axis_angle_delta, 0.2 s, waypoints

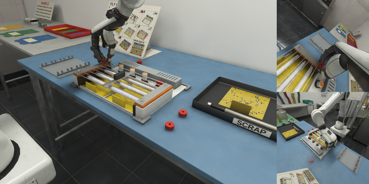R 597 165 81, -1 -2 -100, -16 99 -1, 17, tips 18 47 176, 34 87 178, 9 84 177, -14 58 83, -30 59 75. Base. Camera 77 -471 380, 66 55 -50, 65 -76 1

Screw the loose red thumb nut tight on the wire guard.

position: -0.3 0.0 0.0; rotation: 0.00 -0.02 -1.00 21.5; gripper: 0.2; thumb: 0.6 1.4 -0.4; index: -0.1 -0.7 -0.2; middle: 0.0 -0.5 -0.2; ring: -0.1 0.1 -0.3; little: 0.0 0.1 -0.3
base: 0.0 0.0 0.0
